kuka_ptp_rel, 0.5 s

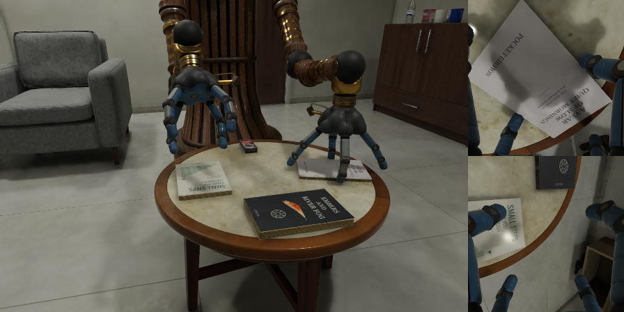R joints -2 25 1 98 -1 -85 46, 848 -223 566, 61 1 -79, 56 -71 43, 160, tips 0 -90 179, 90 0 179, 0 90 179, -90 0 179. L joints -4 40 -1 61 1 -101 -13, 813 173 432, 0 0 -100, -95 32 0, 130, tips 0 78 179, 132 0 168, 1 -71 179, -132 0 168. Torso joints 14. Camera 1562 -292 813, -90 19 -38, 21 98 -1

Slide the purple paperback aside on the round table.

R: PTP_REL {A1 -4.13, A2 4.40, A3 -1.74, A4 -13.22, A5 -4.25, A6 16.90, A7 6.02}
R: GRIP(159.2)
L: PTP_REL {A1 5.04, A2 0.73, A3 2.35, A4 -1.21, A5 -1.46, A6 0.54, A7 2.33}
L: GRIP(115.3)
